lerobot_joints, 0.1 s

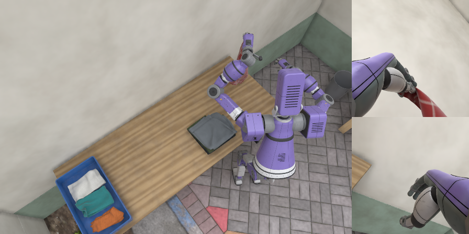R joints 77 44 -52 91 38 -42 27, 669 -181 153, 38 9 -92, 87 30 39, 49, tips 15 15 124, 21 79 125, 4 79 125, -12 79 122. L joints 120 42 -49 106 40 -73 46, 616 149 585, 74 -11 -66, -66 8 -75, 0, tips 14 -46 125, 22 -55 127, 1 -51 125, -13 -47 122. Torso joints 425. Base. Camera -596 625 1983, 43 2 -90, -5 -100 -5
{"right_j1.pos": 76.8, "right_j2.pos": 44.2, "right_j3.pos": -52.3, "right_j4.pos": 91.5, "right_j5.pos": 37.7, "right_j6.pos": -41.9, "right_j7.pos": 26.8, "right_grip.pos": 51, "right_thumb_x.pos": 14.7, "right_thumb_y.pos": 14.8, "right_thumb_z.pos": 124.3, "right_index_x.pos": 21.0, "right_index_y.pos": 78.6, "right_index_z.pos": 125.2, "right_middle_x.pos": 3.8, "right_middle_y.pos": 78.9, "right_middle_z.pos": 125.4, "right_ring_x.pos": -12.5, "right_ring_y.pos": 79.2, "right_ring_z.pos": 121.5, "left_j1.pos": 120.2, "left_j2.pos": 42.4, "left_j3.pos": -48.9, "left_j4.pos": 105.8, "left_j5.pos": 39.5, "left_j6.pos": -73.1, "left_j7.pos": 46.2, "left_grip.pos": 0, "left_thumb_x.pos": 13.8, "left_thumb_y.pos": -46.1, "left_thumb_z.pos": 124.6, "left_index_x.pos": 21.9, "left_index_y.pos": -54.7, "left_index_z.pos": 126.8, "left_middle_x.pos": 1.4, "left_middle_y.pos": -50.6, "left_middle_z.pos": 124.8, "left_ring_x.pos": -12.9, "left_ring_y.pos": -47.1, "left_ring_z.pos": 121.8, "t1.pos": 424.6, "forward.pos": 0.0, "left.pos": 0.0, "turn_left.pos": 0.0}

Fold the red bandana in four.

{"right_j1.pos": 76.8, "right_j2.pos": 44.2, "right_j3.pos": -52.3, "right_j4.pos": 91.5, "right_j5.pos": 37.7, "right_j6.pos": -41.9, "right_j7.pos": 26.8, "right_grip.pos": 51, "right_thumb_x.pos": 14.8, "right_thumb_y.pos": 14.2, "right_thumb_z.pos": 124.3, "right_index_x.pos": 21.0, "right_index_y.pos": 78.8, "right_index_z.pos": 125.2, "right_middle_x.pos": 3.8, "right_middle_y.pos": 78.9, "right_middle_z.pos": 125.3, "right_ring_x.pos": -12.5, "right_ring_y.pos": 79.4, "right_ring_z.pos": 121.5, "left_j1.pos": 124.5, "left_j2.pos": 39.4, "left_j3.pos": -48.9, "left_j4.pos": 103.4, "left_j5.pos": 39.0, "left_j6.pos": -73.9, "left_j7.pos": 45.4, "left_grip.pos": 0, "left_thumb_x.pos": 20.8, "left_thumb_y.pos": -87.7, "left_thumb_z.pos": 100.7, "left_index_x.pos": 18.5, "left_index_y.pos": -27.0, "left_index_z.pos": 113.1, "left_middle_x.pos": 4.9, "left_middle_y.pos": -39.4, "left_middle_z.pos": 118.3, "left_ring_x.pos": -12.9, "left_ring_y.pos": -47.1, "left_ring_z.pos": 121.8, "t1.pos": 424.9, "forward.pos": -0.1, "left.pos": 0.1, "turn_left.pos": 0.0}
